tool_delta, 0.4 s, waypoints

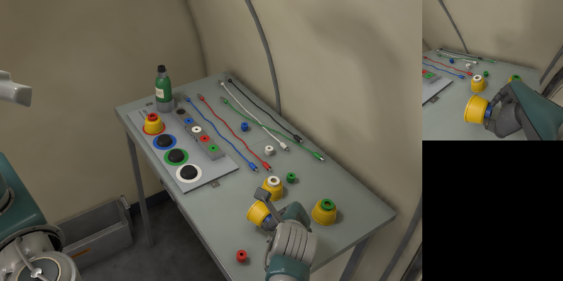R 143 726 521, -38 81 45, 77 0 64, 14, tips 15 26 124, 15 65 125, 6 45 63, -10 42 56, -22 41 51. Base. Camera 794, 0 67 74, 100 0 0

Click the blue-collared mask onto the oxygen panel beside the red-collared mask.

R504501497499463500487t501511497i501489497m500500500r500500500l500500500 B500500500
